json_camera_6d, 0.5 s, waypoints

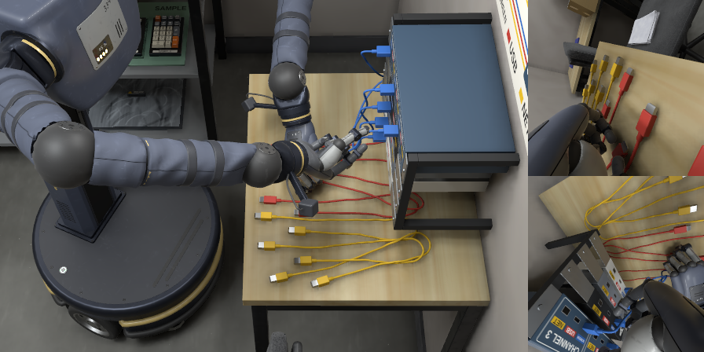R 171 -61 1410, 83 -52 19, 8 44 89, 28, tips 15 17 125, 15 76 125, 7 43 74, -10 40 66, -21 39 60. L 104 11 1653, 49 57 66, 24 -82 52, 8, tips 17 -30 106, 18 -64 108, 6 -43 74, -10 -40 66, -21 -39 59. Camera 1394, -3 -55 -84
{"right": {"position": [0.171, -0.061, 1.410], "rotation": [0.545, 0.731, -0.411, 0.077, 0.444, 0.893], "gripper": 0.028, "thumb": [0.015, 0.017, 0.125], "index": [0.015, 0.076, 0.125], "middle": [0.007, 0.043, 0.074], "ring": [-0.010, 0.040, 0.066], "little": [-0.021, 0.039, 0.060]}, "left": {"position": [0.104, 0.011, 1.653], "rotation": [-0.837, 0.102, 0.538, 0.238, -0.818, 0.524], "gripper": 0.008, "thumb": [0.017, -0.030, 0.106], "index": [0.018, -0.064, 0.108], "middle": [0.006, -0.043, 0.074], "ring": [-0.010, -0.040, 0.066], "little": [-0.021, -0.039, 0.059]}}

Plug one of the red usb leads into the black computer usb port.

{"right": {"position": [0.170, -0.064, 1.410], "rotation": [0.559, 0.717, -0.417, 0.089, 0.448, 0.890], "gripper": 0.023, "thumb": [0.015, 0.021, 0.124], "index": [0.015, 0.071, 0.125], "middle": [0.007, 0.044, 0.074], "ring": [-0.010, 0.040, 0.066], "little": [-0.021, 0.039, 0.059]}, "left": {"position": [0.101, 0.026, 1.649], "rotation": [-0.837, 0.104, 0.538, 0.236, -0.818, 0.525], "gripper": 0.007, "thumb": [0.017, -0.033, 0.106], "index": [0.018, -0.061, 0.108], "middle": [0.006, -0.043, 0.074], "ring": [-0.010, -0.040, 0.066], "little": [-0.021, -0.039, 0.060]}}
